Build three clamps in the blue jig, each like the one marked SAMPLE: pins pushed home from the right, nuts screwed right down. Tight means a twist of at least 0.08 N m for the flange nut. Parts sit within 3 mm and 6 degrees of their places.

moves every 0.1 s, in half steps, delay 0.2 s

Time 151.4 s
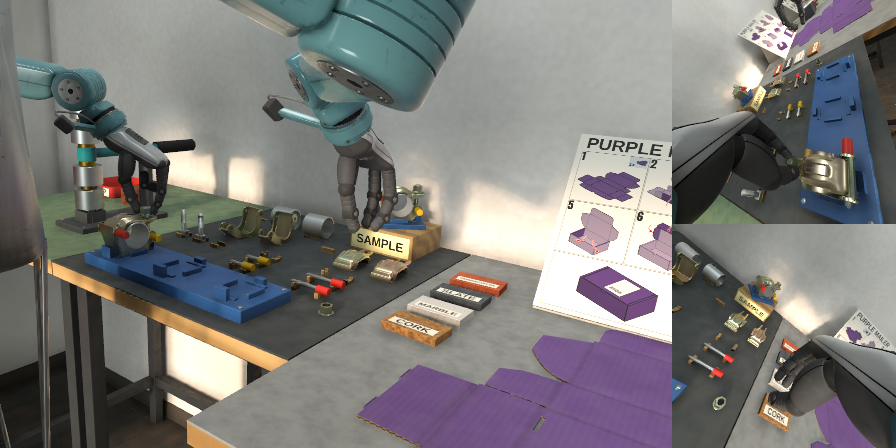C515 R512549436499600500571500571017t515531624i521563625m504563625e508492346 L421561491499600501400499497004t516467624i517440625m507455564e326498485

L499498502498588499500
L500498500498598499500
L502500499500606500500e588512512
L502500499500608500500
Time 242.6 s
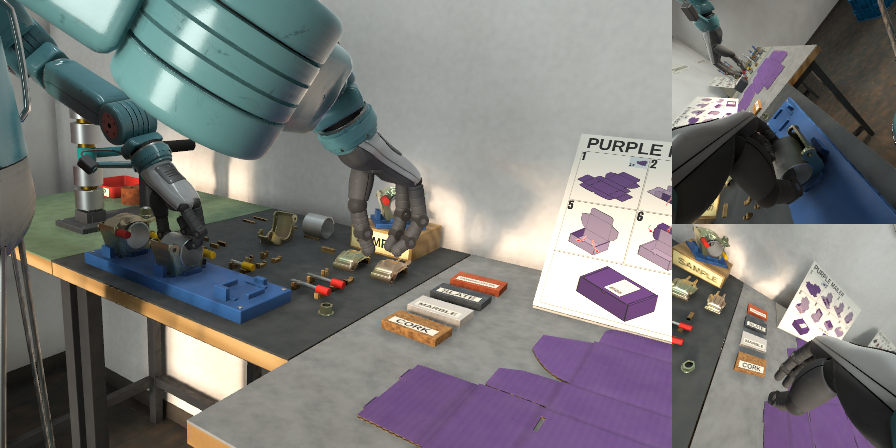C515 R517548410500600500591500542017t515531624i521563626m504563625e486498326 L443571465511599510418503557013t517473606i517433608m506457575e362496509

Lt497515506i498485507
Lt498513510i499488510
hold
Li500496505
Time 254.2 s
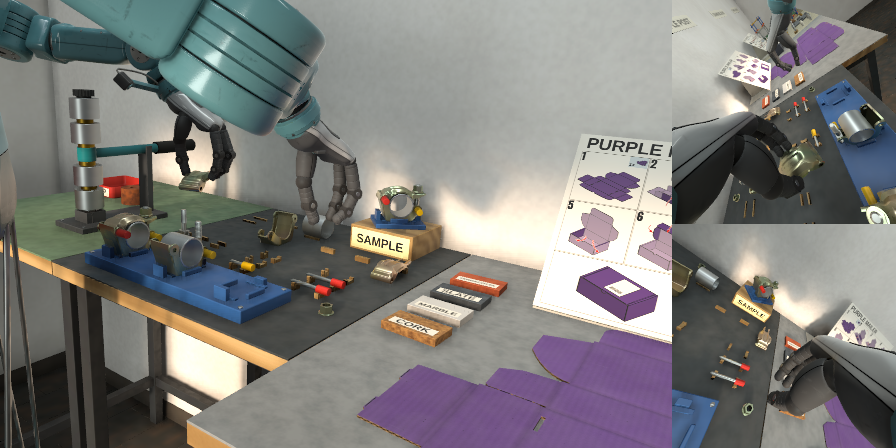C515 R499548443500600500582500557017t515531624i521563626m504563625e483498355 L443545496497600501404497526040t514481624i524426626m506426625e352489520

L501510440502518507500
L500514413504526509500
L501516399504530509500
L501518393503530511500
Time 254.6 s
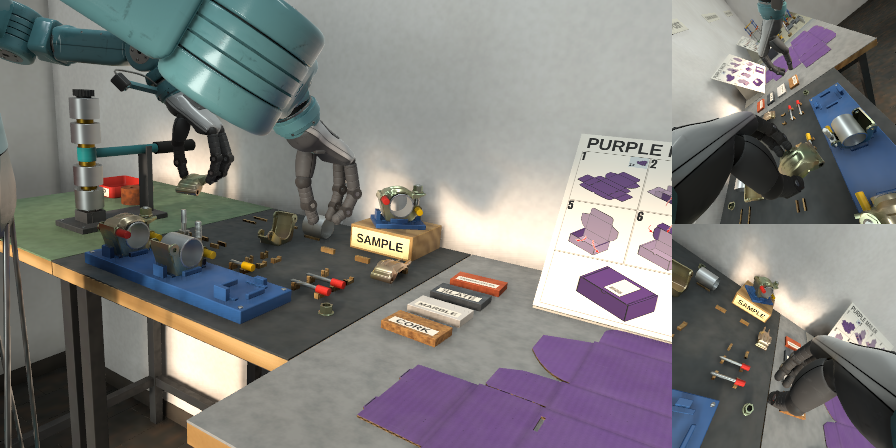C515 R499548443500600500582500557017t515531624i521563626m504563625e483498355 L443546490495600502405495532040t514481624i523426626m506426625e355491519

L501520399504528509500
L499528432502520507500
L498534467501510504500
L499526489499504502500
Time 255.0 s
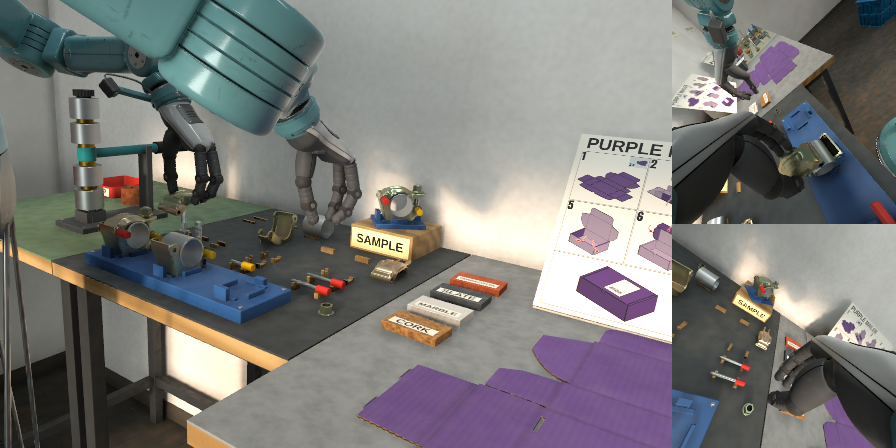C515 R499548443500600500582500557017t515531624i521563626m504563625e483498355 L443550469489599506415487551040t514481624i523426626m506426625e367496514

hold
hold
hold
hold
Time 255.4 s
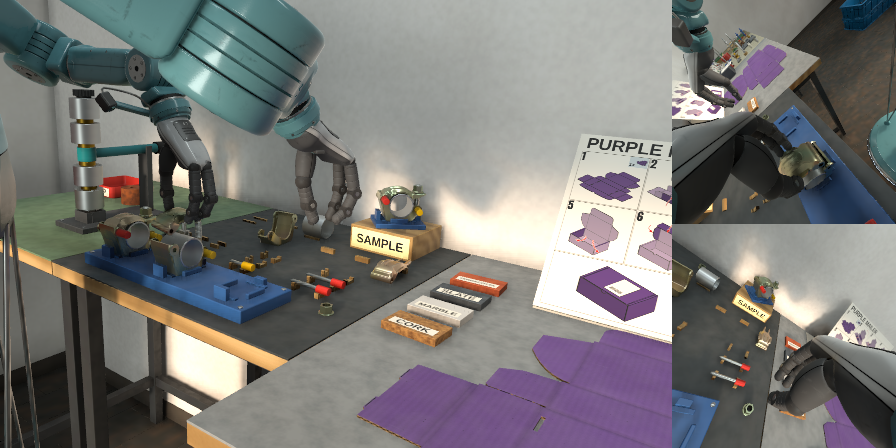C515 R499548443500600500582500557017t515531624i521563626m504563625e483498355 L443555464487599507418485555040t514481624i523426626m506426625e369499512

hold
L502498501
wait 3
L502504501496500499500
L502508501492498498500
L500512500
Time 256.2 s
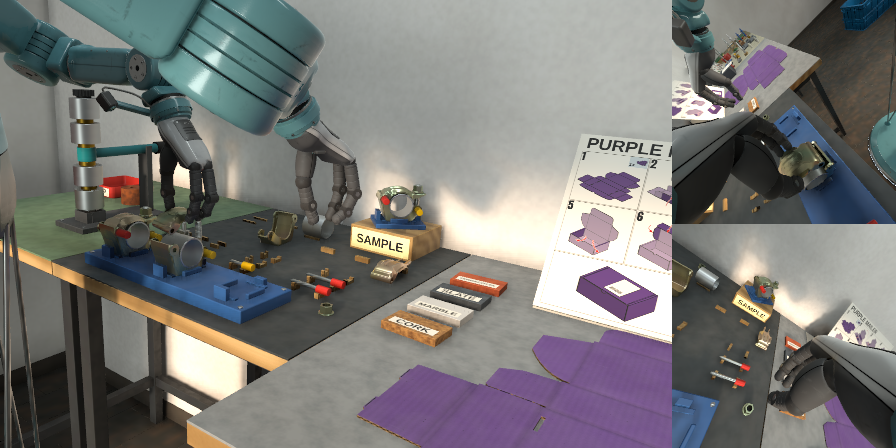C515 R499548443500600500582500557017t515531624i521563626m504563625e483498355 L443555465487599507418485555040t514481624i523426626m506426625e369499512

L500514500
L501516498
L501514498
L500508500
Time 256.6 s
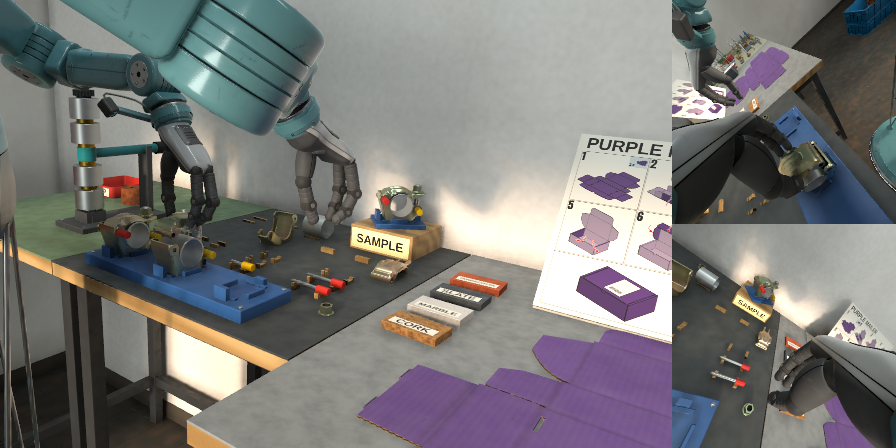C515 R499548443500600500582500557017t515531624i521563626m504563625e483498355 L444557465488599504417488555040t514481624i523426626m506426625e368500512

L500502500501498498500
L501500498499494498500
L501500498499492498500
L498500499495496495500
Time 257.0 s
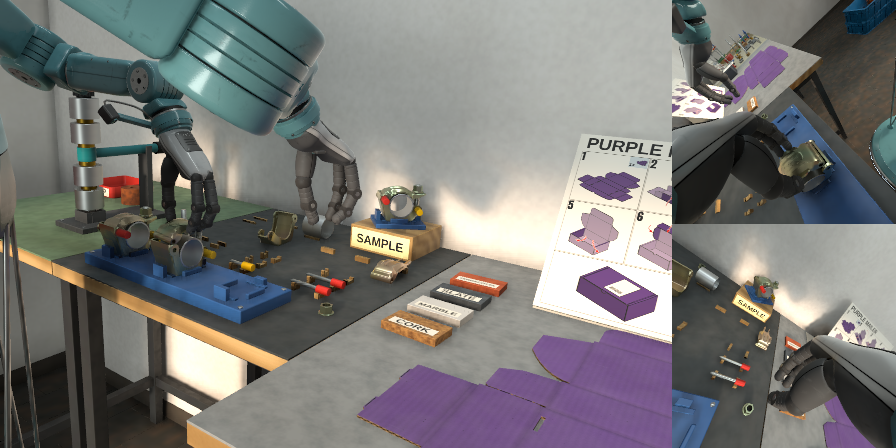C515 R499548443500600500582500557017t515531624i521563626m504563625e483498355 L444559464489599504417488555040t514481624i523426626m506426625e368501511

L498502501493500488500
L497502503491502485500t503484497
L497504503491504487500
L498506501
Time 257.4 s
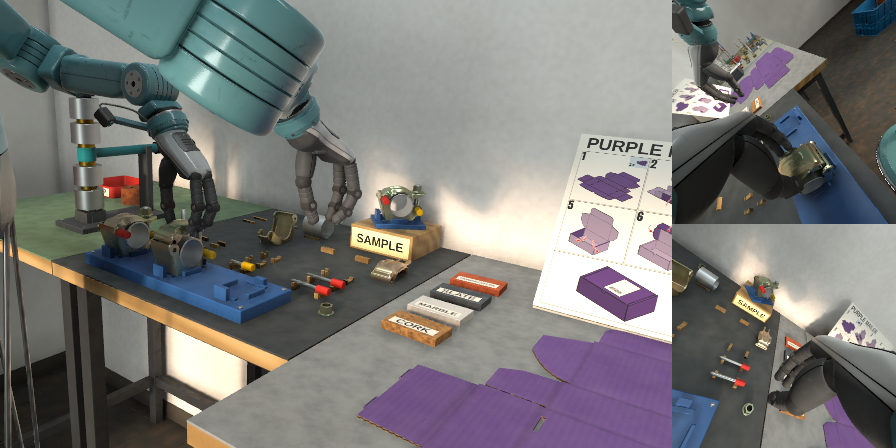C515 R499548443500600500582500557017t515531624i521563626m504563625e483498355 L444559464492600501415492552040t514481624i523427626m506426625e364502511

L500510500499502498500
L500512500
L500510500500502500500
L500506500
